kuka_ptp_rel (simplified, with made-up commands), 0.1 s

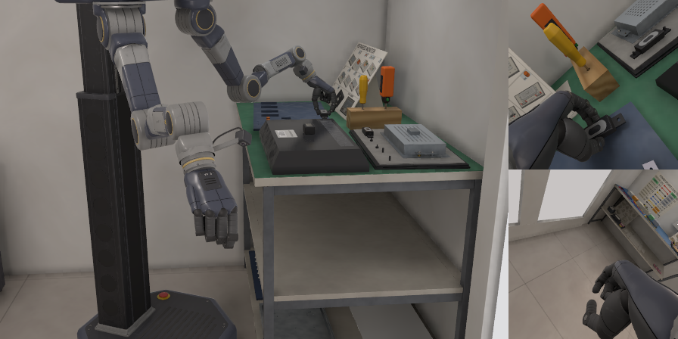R joints 42 49 6 52 -2 -64 -4, 532 -634 78, 0 0 -100, 73 -69 0, 4, tips 18 33 106, 18 61 108, 7 43 74, -10 40 66, -22 39 60. L joints 58 41 14 62 20 -78 -51, 387 662 54, 1 0 -100, -94 -35 -1, 23, tips 15 -27 124, 23 -64 125, 7 -65 125, -10 -41 58, -21 -40 52. Torso joints 619. Base. Camera 936 -1522 525, -34 89 -30, 93 35 -1

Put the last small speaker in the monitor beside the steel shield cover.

R: GRIP(4.6)
L: PTP_REL {A1 -2.11, A2 -0.85, A3 -0.49, A4 3.30, A5 -0.74, A6 -1.29, A7 3.00}
L: GRIP(7.9)
